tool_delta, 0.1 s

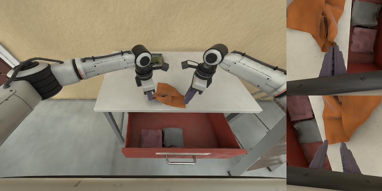R 233 473 349, -7 100 0, 41 3 91, 33. L 37 472 358, 18 98 5, 17 2 -98, 2. Base. Head 0 52. Camera 1328, 0 79 62, 100 0 0

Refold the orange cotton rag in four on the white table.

R499494507499499491500 L500500500500500500503 B500500500 E500501
